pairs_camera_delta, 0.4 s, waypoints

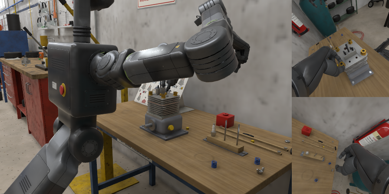R 304 -98 872, 1 97 24, 93 -10 36, 14, tips 14 27 124, 15 68 125, 7 43 74, -10 40 66, -22 39 59. L 102 -42 1261, -21 97 10, -52 -20 83, 3, tips 16 -34 124, 16 -61 125, 6 -44 67, -9 -40 59, -21 -39 53. Base. Camera 1233, -1 -97 -24

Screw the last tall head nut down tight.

R: position x=+1 y=+0 z=+0 thumb thumb_x=-1 thumb_y=-1 thumb_z=+1 index index_x=+0 index_y=+0 index_z=+0 middle middle_x=+0 middle_y=+1 middle_z=+0 ring ring_x=+0 ring_y=+0 ring_z=+0 little little_x=+0 little_y=+0 little_z=-1 | L: position x=+1 y=+0 z=+0 rotation rx=+0.0 ry=+23.9 rz=+5.9 grip=-3 thumb thumb_x=+1 thumb_y=-15 thumb_z=-5 index index_x=+3 index_y=+14 index_z=-5 middle middle_x=+0 middle_y=-1 middle_z=-3 ring ring_x=-1 ring_y=-1 ring_z=-2 little little_x=+0 little_y=-1 little_z=-2 | base forward=+0 left=+0 turn_left=+0.0
